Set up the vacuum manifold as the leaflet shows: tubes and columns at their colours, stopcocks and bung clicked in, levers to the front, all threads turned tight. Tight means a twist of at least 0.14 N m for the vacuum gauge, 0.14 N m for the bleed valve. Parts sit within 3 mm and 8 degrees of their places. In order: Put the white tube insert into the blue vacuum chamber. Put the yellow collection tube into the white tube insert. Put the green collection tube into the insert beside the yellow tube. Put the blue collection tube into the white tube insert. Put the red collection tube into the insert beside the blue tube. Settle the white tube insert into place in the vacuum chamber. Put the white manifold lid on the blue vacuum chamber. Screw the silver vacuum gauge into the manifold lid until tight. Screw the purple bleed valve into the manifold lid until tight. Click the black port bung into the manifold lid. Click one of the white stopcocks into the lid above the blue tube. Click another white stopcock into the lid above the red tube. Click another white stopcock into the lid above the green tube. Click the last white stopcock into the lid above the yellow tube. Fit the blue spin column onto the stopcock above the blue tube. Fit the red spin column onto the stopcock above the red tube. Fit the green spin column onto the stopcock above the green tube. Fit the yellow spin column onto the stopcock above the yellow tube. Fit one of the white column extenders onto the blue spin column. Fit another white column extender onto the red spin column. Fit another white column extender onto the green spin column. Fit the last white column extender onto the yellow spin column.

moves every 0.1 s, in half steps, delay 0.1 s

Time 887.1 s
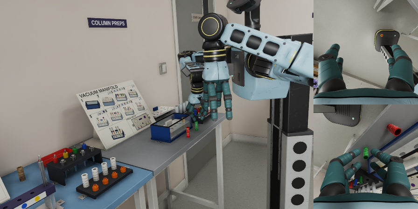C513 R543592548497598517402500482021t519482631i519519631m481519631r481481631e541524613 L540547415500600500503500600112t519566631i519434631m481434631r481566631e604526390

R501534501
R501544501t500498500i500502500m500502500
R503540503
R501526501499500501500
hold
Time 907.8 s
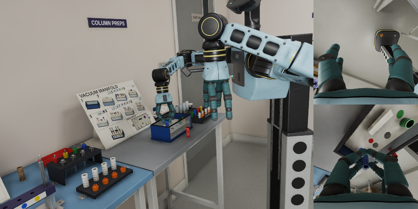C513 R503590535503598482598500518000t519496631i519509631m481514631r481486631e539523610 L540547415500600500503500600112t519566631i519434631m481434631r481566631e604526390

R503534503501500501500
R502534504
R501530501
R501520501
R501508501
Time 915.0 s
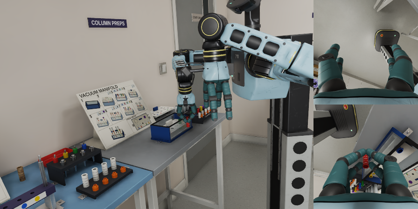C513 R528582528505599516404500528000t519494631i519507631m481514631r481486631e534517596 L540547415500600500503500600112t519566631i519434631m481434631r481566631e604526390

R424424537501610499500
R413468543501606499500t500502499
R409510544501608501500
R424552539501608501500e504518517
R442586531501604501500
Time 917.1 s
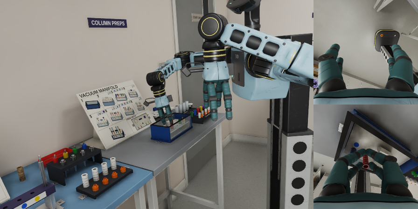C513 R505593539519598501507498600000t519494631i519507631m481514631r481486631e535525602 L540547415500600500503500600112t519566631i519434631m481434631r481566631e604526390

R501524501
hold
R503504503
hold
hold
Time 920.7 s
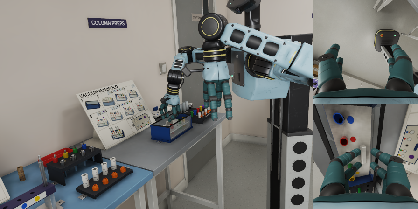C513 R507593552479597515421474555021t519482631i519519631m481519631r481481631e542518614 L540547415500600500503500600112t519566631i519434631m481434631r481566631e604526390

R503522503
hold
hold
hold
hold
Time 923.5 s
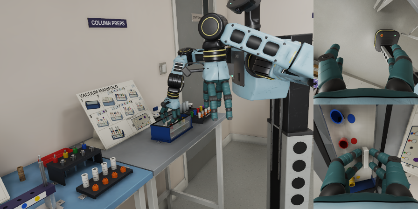C513 R507595552478597514421474555015t519484631i519515631m481516631r481484631e542519614 L540547415500600500503500600112t519566631i519434631m481434631r481566631e604526390

R494432527499500499500m500501500
R489422554497500494500i500501500
R481430593495502493500t500499500i500501500
R475446623495500490500
R471466643494500489500
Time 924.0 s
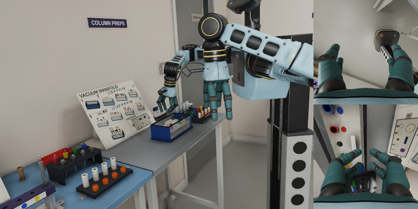C513 R504581565482598512420478556017t519483631i519516631m481517631r481483631e551515625 L540547414500600501503499600112t519566631i519434631m481434631r481566631e604526390

R467480650494500489500
R467492653495500490500e572506554
R467496653497500492500
R468498652497500492500
R468500652495502493500
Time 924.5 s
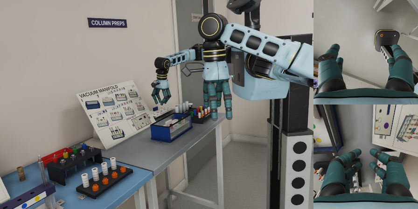C513 R497579598489599507418487556018t519483631i519517631m481517631r481483631e567517637 L540547415500600500503500600112t519566631i519434631m481434631r481566631e603526390

R467504653495500493500
R467508653495500490500
R467516650495500490500
R468528646495500490500
R473550629497500492500e464514481
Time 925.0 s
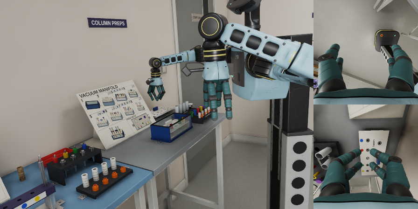C513 R490581631496600501418496557018t519483631i519517631m481517631r481483631e568519638 L540547415500600500503500600112t519566631i519434631m481434631r481566631e603526390

R479566605498500493500e456514474
R487566569e462520479
R493554537e475520486
R498532511503500500500
hold
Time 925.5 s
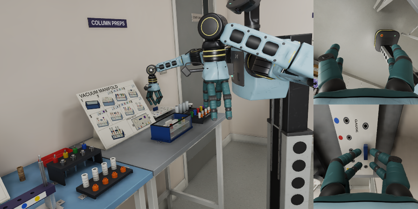C513 R487593646500600499418501557018t519483631i519517631m481517631r481483631e561523634 L540547415500600500503500600112t519566631i519434631m481434631r481566631e604526390

R501504499
hold
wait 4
R503498497
hold
hold
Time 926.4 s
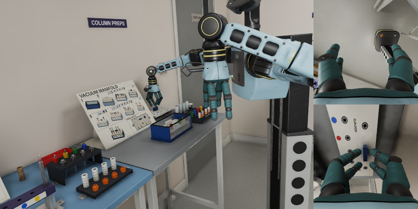C513 R487594645500600500418500557018t519483631i519517631m481517631r481483631e561523634 L540547415500600500503500600112t519566631i519434631m481434631r481566631e604526390

hold
R503514500t500497500i500503500m500503500r500496500
R503530500
R503538500r500497500
R501534499
R501520499
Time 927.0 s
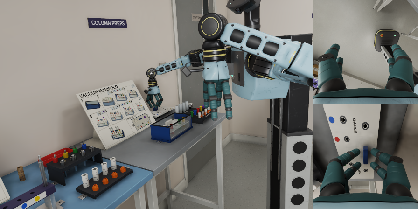C513 R487599645500600500418500557023t519480631i519519631m481520631r481480631e560525633 L540547415500600500503500600112t519566631i519434631m481434631r481566631e604526390

hold
R503502500
hold
hold
R501500501t500504500i500494499m500494499r500505500
hold
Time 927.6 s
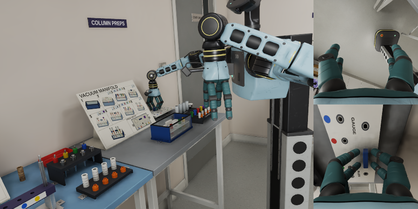C513 R487601645500600500418500557023t519480631i519519631m481520631r481480631e560526633 L540547415500600500503500600112t519566631i519434631m481434631r481566631e604526390

R501500501t500504500i500494500m500495500
Rt500504500i500495500m500496500r500505500
Rt500504500i500496500m500496500r500505500
Rt500504500i500495500m500495500r500505500
Rt500499500i500499500m500495500r500499500
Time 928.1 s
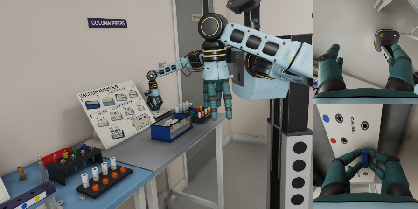C513 R487601645500600500418500557009t519486631i519512631m481512631r481487631e560526633 L540547415500600500503500600112t519566631i519434631m481434631r481566631e604526390

R503494500t500506498i500490496m500491496r500510496
R503476500t500519490i500472483m500473483r500529483
R504450498499500501500t500530481i500459467m500460468r500543467
R517414491t500531479i500458463m500459464r500545462
R532390480i500458464m500459465
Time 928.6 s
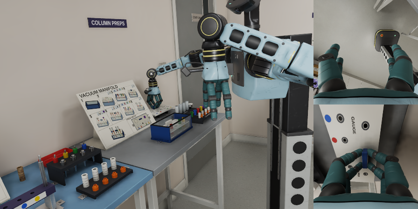C513 R487594645500600500418500557005t519488630i519509630m481509630r481488631e562523635 L539547415500600500503500600112t519566631i519434631m481434631r481566631e604526390

R560388460t500530480
R586404443
R608436425
R616464413
R606482394
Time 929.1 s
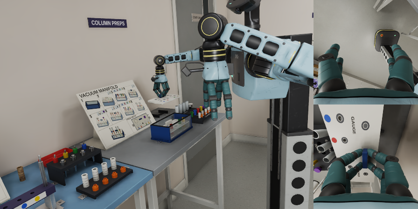C513 R505576632498600501418498557005t519488630i519509630m481509630r481488631e582520643 L540547415500600500503500600112t519566631i519434631m481434631r481566631e604526390

R588490378
R559494360
R535496351e466486490
R509494347e431474481
R493494346e409466469
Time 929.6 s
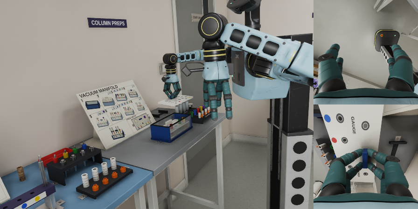C513 R516575603499600501418499557005t519488630i519509630m481509630r481488631e582519643 L540547415500600500503500600112t519566631i519434631m481434631r481566631e603526390

R481494348e391466453
R474496347
R468498347
R467502349
R469510361
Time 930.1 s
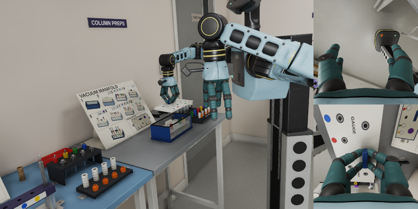C513 R510575571500600501418499557005t519488630i519509630m481509630r481488631e557513630 L540547415500600500503500600112t519566631i519434631m481434631r481566631e603526390

R474516380
R484524416
R492524449
R499518480
hold
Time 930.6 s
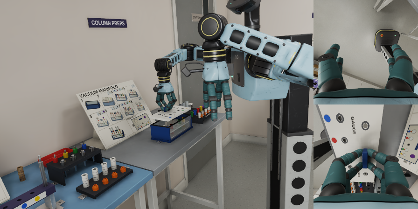C513 R505580553500600500418500557005t519488630i519509630m481509630r481488631e545514618 L540547414500600500503500600112t519566631i519434631m481434631r481566631e603526390

hold
hold
hold
R500508503497500494500
R500518506495498490500
R500522506495498490500
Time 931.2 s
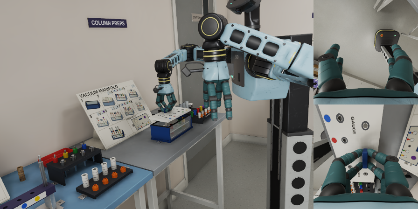C513 R505581553501600499418502557005t519488630i519509630m481509630r481488631e545515618 L540547415500600500503500600112t519566631i519434631m481434631r481566631e603526390

R502520504
R503516503500500497500
R504516501
R503514500
R501510501
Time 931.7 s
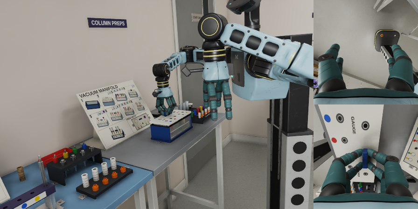C513 R505586554505600498417505556005t519488630i519509630m481509630r481488631e544517618 L540547415500600500503500600112t519566631i519434631m481434631r481566631e603526390

R501506501
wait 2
Rt500516492i500475486m500476486r500527485
Rt500499500i500499500m500499500r500499500
Rt500498500i500502500m500502500r500498500
R503500503t500496500i500504500m500504500r500496500
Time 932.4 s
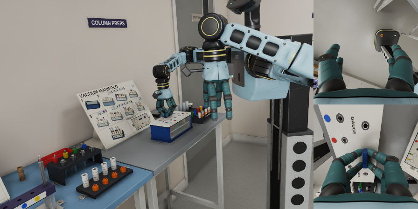C513 R505587554505600498418505556008t519487630i519511631m481511631r481486631e544518618 L540547415500600500503500600112t519566631i519434631m481434631r481566631e603526390

Rt500494500i500508500m500508500r500494500
R501496501t500493501i500509500m500509500r500494500
R501480501t500497501i500506500m500506500r500496500
R502462504e504482504
R508454518e515476516
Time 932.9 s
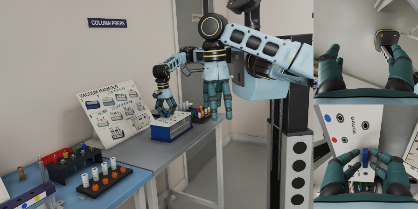C513 R505585554505600498418505556024t519480631i519520631m481520631r481480631e545517618 L540547415500600500503500600112t519566631i519434631m481434631r481566631e603526390

R516456536
R531466571500502500500
R544474601500504500500
R553482626501506501500
R557488637501508501500
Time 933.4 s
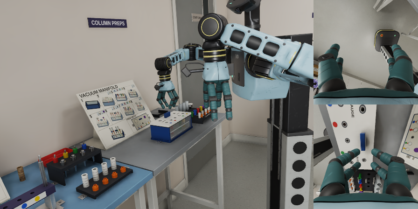C513 R510577566504600498418505557024t519480631i519520631m481520631r481480631e557515630 L540547414500600501503499600112t519566631i519434631m481434631r481566631e604526390

R558494641503508503500
R560496640
R560498640503506500500
R560498640503506500500
R560500643503506500500
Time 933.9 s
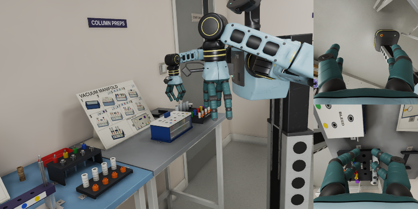C513 R523576596502600498421503561024t519480631i519520631m481520631r481480631e586521644 L540547415500600501503499600112t519566631i519434631m481434631r481566631e604526390

R560500643503506500500
R560500643504506501500e615536498
R560498640504506501500e604536492
R558500633503506500500e587534487
R553500620503506500500
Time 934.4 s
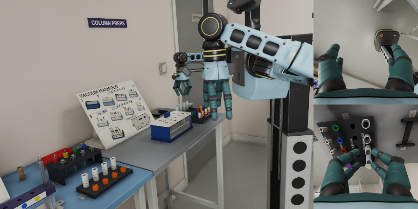C513 R535575626500600498424501565024t519480631i519520631m481520631r481480631e612529644 L540547415500600500503500600112t519566631i519434631m481434631r481566631e603526390

R540500596
R527500565
R515500535
R508498515
hold
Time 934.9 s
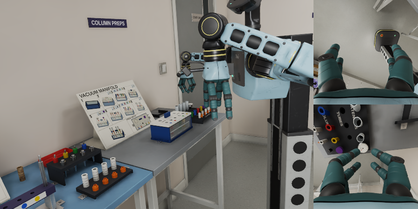C513 R542575643500600499425500566024t519480631i519520631m481520631r481480631e618530642 L540547415500600500503500600112t519566631i519434631m481434631r481566631e603526390

hold
hold
B499501500
B494506500
B485517500
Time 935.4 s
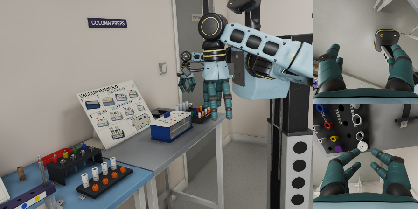C513 R543576643500600499425501566024t519480631i519520631m481520631r481480631e619530641 L540547415500600500503500600112t519566631i519434631m481434631r481566631e604526389

B475528499
B467537499
B463541499
B463542499
B466538498
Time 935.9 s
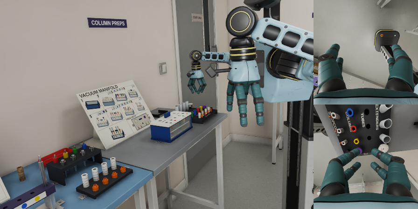C513 R561575623500600500425500567024t519480631i519520631m481520631r481480631e636531622 L557547394500600501503499600112t519566631i519434631m481434631r481566631e620526371

B473530499
B483518499
hold
hold
hold
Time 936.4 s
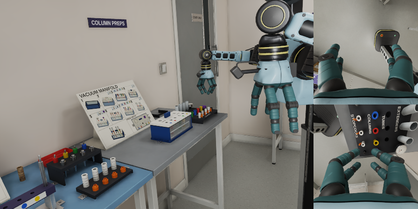C513 R568575615500600500426500567024t519480631i519520631m481520631r481480631e644530614 L564547386500600500503500600112t519566631i519434631m481434631r481566631e627526362

R497502500
hold
hold
hold
hold
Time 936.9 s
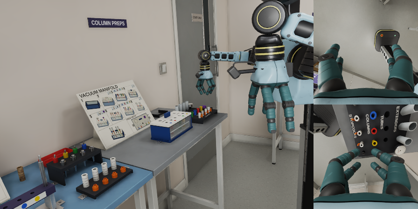C513 R568575614500600500426500567024t519480631i519520631m481520631r481480631e643530614 L564547386500600500503500600112t519566631i519434631m481434631r481566631e627526362

hold
hold
hold
R488506516t500497500i500503500m500503500r500498500
R469514537t500494500i500506500m500506500r500494500
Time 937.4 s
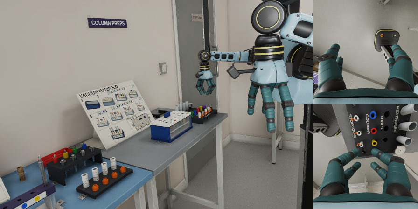C513 R567576615500600500426500567025t519480631i519521631m481520631r481479631e643530614 L563547387500600500503500600112t519566631i519434631m481434631r481566631e627526362

R441526568
R421534591
R412540601
R415540601
R433530580
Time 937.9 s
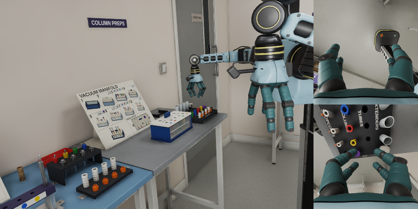C513 R552583633501600498426502567035t519474631i519526631m481526631r481474631e625525617 L563547387500600500503500600112t519566631i519434631m481434631r481566631e627526362

R453518558
R476508530
hold
R499500501503500503500
hold
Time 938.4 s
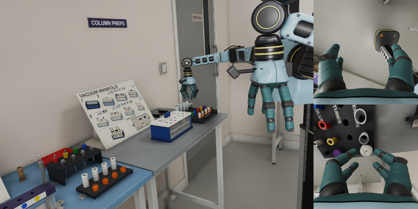C513 R545586641500600499426501567035t519474631i519526631m481526631r481474631e617524617 L563547387500600500503500600112t519566631i519434631m481434631r481566631e627526362

hold
R500516503
R500534503
R500550503
R501556501501500501500
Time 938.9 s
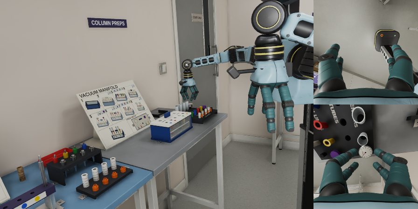C513 R545591641500600500426500567035t519474631i519526631m481526631r481474631e616524616 L563547387500600500503500600112t519566631i519434631m481434631r481566631e627526362

R501550501
R503538500
R501522499
hold
hold
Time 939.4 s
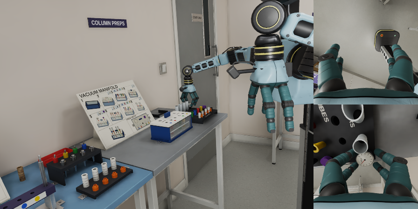C513 R545599641500600500426499567035t519474631i519526631m481526631r481474631e615525616 L563547387500600500503500600112t519566631i519434631m481434631r481566631e627526362

R503498500
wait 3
R503500497t500512500i500489500m500489500r500512500
hold
Rt500502500i500495500m500495500r500505500
R504500498t500501498i500497498m500496498r500503498
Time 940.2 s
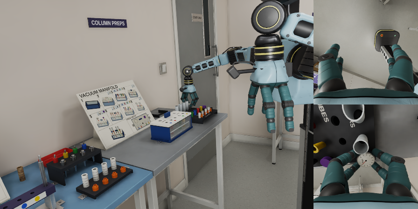C513 R545599641499600500426499567023t519481632i519520631m481521631r481481632e615525616 L563547387500600500503500600112t519566631i519434631m481434631r481566631e627526362

Rt500507496i500488495m500487495r500512494
Rr500513494
hold
R501494499r500511496
R501474499
